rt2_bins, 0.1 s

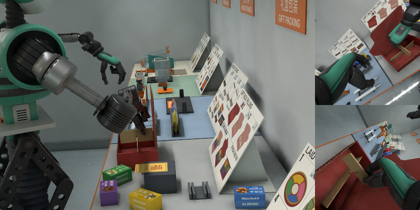R 448 48 119, 33 -11 -94, 29 96 -1, 0, tips 15 39 125, 24 55 125, 6 51 126, -10 41 59, -21 40 54. L 417 281 293, -1 -1 -100, -87 50 0, 45, tips 15 -17 125, 24 -77 126, 7 -77 126, -10 -41 66, -21 -39 59. Base. Camera -198 -1546 697, 40 88 -26, 90 -43 -6

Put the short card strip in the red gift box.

0 129 128 126 128 128 132 255 128 128 128 128 128 128 128 128 128 128 128 128 128 128 128 128 128 128 128 128 128 137 128 128 128 128 128 128 128 128 128 128 128 128 128 128 128 128 128 128
